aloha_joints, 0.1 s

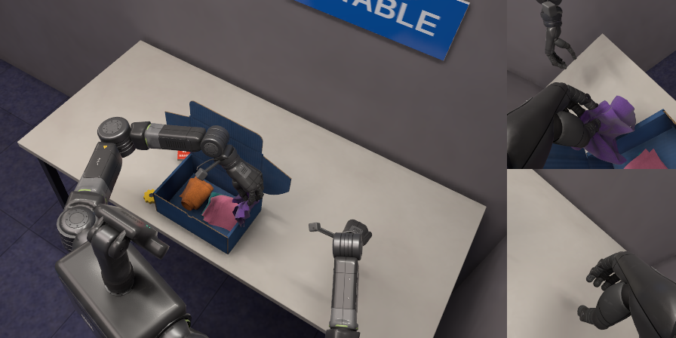R joints 75 46 -62 90 61 -67 25, 605 -226 977, 6 2 -100, 96 28 7, 40, tips 14 19 124, 21 74 126, 4 74 125, -13 74 122, -27 77 110. L joints 87 43 -75 101 99 -61 -21, 479 74 1010, 7 -6 -100, -24 97 -7, 0, tips 20 -46 121, 28 -59 126, 3 -59 125, -13 -53 122, -27 -54 109. Torso joints 283. Base. Camera -123 -504 2297, 43 40 -81, 72 -69 4
[1.515, 0.743, -1.315, 1.764, 1.720, -1.069, -0.366, 0.00, 0.020, -0.046, 0.121, 0.028, -0.059, 0.126, 0.003, -0.059, 0.125, -0.013, -0.053, 0.122, -0.027, -0.054, 0.109, 1.301, 0.802, -1.085, 1.577, 1.059, -1.162, 0.438, 0.42, 0.014, 0.019, 0.124, 0.021, 0.074, 0.126, 0.004, 0.074, 0.125, -0.013, 0.074, 0.122, -0.027, 0.077, 0.110, 0.283, 0.000, 0.000, 0.000]

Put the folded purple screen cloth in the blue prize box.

[1.514, 0.741, -1.315, 1.763, 1.719, -1.069, -0.365, 0.00, 0.020, -0.074, 0.105, 0.020, -0.039, 0.116, 0.004, -0.049, 0.120, -0.013, -0.054, 0.122, -0.027, -0.054, 0.109, 1.300, 0.802, -1.085, 1.576, 1.059, -1.161, 0.436, 0.42, 0.015, 0.020, 0.124, 0.021, 0.074, 0.126, 0.004, 0.074, 0.125, -0.013, 0.074, 0.122, -0.027, 0.076, 0.109, 0.283, -0.013, 0.053, 0.001]
